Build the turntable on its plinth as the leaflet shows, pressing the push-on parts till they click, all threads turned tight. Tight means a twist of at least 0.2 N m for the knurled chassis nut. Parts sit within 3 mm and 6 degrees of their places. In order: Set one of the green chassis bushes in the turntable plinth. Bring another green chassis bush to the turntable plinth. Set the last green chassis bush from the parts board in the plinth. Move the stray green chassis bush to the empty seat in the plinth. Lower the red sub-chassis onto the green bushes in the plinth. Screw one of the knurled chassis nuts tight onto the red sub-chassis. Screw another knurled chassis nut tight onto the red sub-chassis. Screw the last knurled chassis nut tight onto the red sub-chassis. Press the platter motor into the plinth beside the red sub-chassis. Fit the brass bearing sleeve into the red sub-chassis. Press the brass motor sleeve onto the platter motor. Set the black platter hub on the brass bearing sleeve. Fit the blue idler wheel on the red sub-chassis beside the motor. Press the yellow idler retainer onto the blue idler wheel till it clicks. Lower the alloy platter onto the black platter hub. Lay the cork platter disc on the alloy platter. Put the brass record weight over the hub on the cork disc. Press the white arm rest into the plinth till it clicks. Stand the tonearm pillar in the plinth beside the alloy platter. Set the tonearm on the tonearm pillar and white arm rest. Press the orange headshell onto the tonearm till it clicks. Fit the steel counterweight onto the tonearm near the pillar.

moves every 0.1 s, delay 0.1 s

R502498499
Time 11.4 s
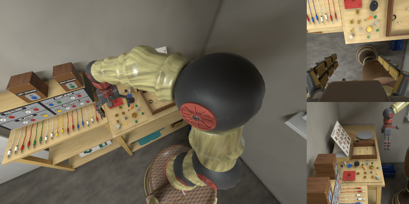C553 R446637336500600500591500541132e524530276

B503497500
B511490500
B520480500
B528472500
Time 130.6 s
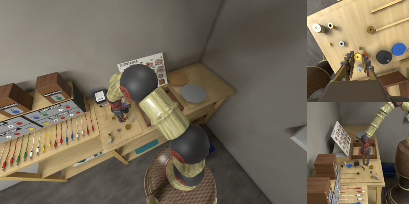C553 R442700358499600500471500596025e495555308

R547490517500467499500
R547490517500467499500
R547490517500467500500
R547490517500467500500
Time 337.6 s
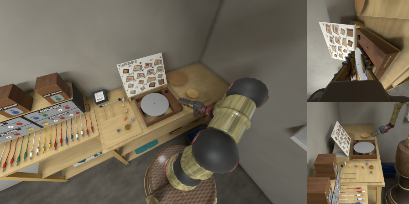C553 R560685395429531563521595478019e579572313

R524495544498506498500
R524496546498506498500
R523498546499506498500
R522502545499506498500
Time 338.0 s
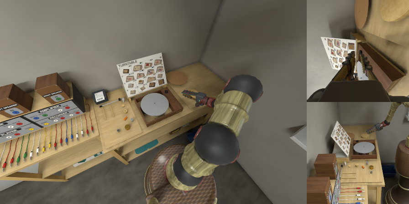C553 R571683416435534568522594473019e580575320

R521505545499507498500
R519508542499507498500
R516511539499506498500
R513515536499506498500
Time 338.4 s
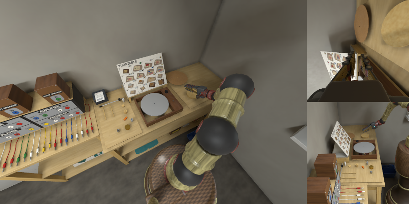C553 R579686435442537572522593470019e582583329

R511520534499507498500
R509524532500507498500
R507527530500506498500
R505528528500506498500
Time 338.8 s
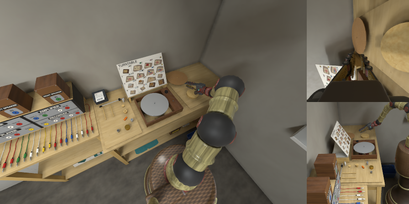C554 R584696451449539576521592467019e583593337

R504527525500506499500
R503521517500504499500
R502514511
R501507506
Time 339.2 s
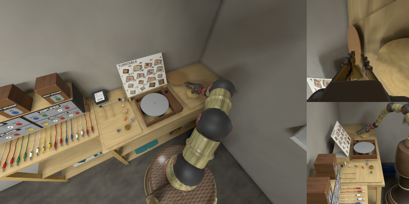C554 R586706460453540579520591465019e583603342

R500504502
R500500501
R499500500500501500500
hold
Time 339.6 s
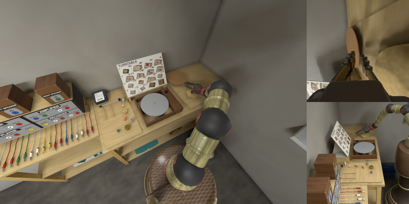C554 R586708463454540579520591465019e583605344

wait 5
R499498498
hold
hold
hold
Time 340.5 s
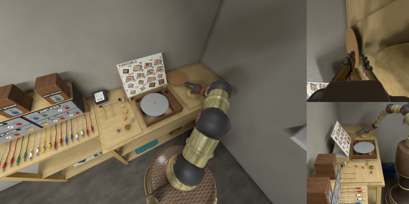C554 R586709462454540579520591465019e583605344

R496500504
R493503510
R491506513500500499500
R491506514
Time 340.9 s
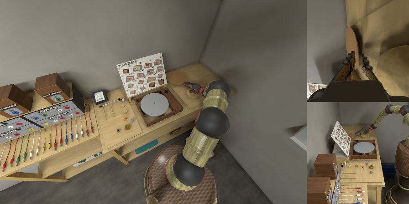C554 R583711467454541579520591465019e582608346

R492504511
R495502507
R497500503
R498499501
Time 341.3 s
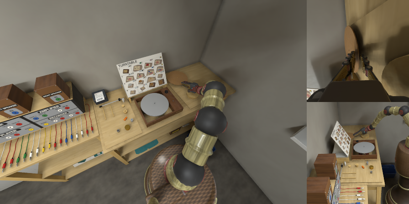C554 R581713470455541579521591465019e580611348

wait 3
R499498499500500500481
hold
hold
R500497498
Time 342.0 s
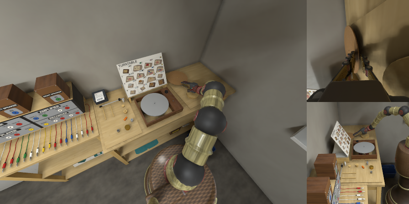C554 R581713471455541579521591465019e580611348

hold
hold
hold
hold
hold
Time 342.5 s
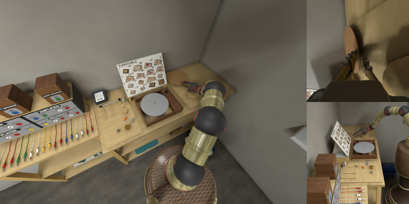C554 R581713471455541579521591465013e580611348

hold
hold
hold
hold
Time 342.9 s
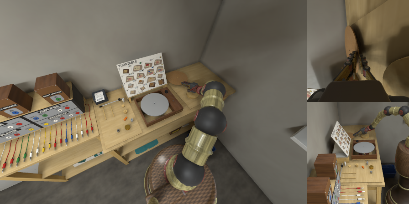C554 R581713471454540580520592465009e580611348

hold
R499498498500500500500
R499496498501500501500
R499495498503500501500
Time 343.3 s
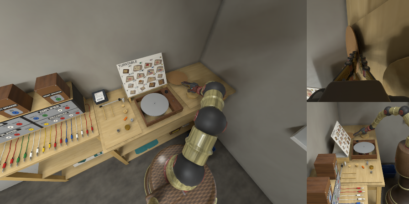C554 R581712471454537581519593468007e581612348

R499493498504500502500
R499493498504500502500
R499492498504500502500
R499492498504500503500
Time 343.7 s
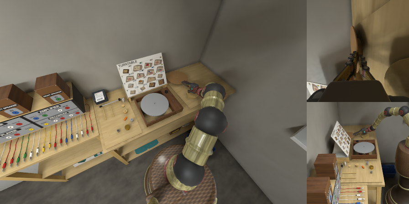C554 R581709471452528583515596476005e581615348

R500492498504500503500
R500491498504500502500
R500490497504500502500
R500487498505500503500
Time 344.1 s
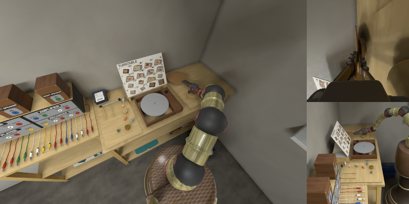C554 R581706471451520585510598483003e582616347

R500486498507500503500
R500485499507500503500
R500484499507500504500
R501480495506500504500
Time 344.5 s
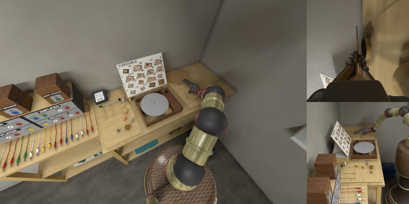C554 R581701471451510586505600491003e583618347

R504477486506499503500
R510478475505499502500
R515486463502498501500
R518490456501497501500
